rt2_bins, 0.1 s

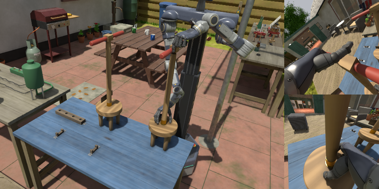R 563 -8 927, 47 27 -84, 57 -82 6, 76, tips 15 1 124, 23 92 125, 6 92 125, -10 40 66, -22 39 60. L 618 20 1453, 23 -20 -95, -73 61 -30, 0, tips 108 -46 67, 20 -62 126, 5 -40 64, -10 -38 59, -21 -38 55. Base. Camera 1722 293 1827, -80 -33 -51, -42 91 7

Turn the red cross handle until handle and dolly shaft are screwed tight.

0 128 128 128 128 128 128 57 128 128 128 128 128 128 128 128 128 128 128 128 128 128 128 121 110 128 128 128 128 254 128 128 128 129 132 127 128 128 128 128 128 128 128 128 128 128 128 128
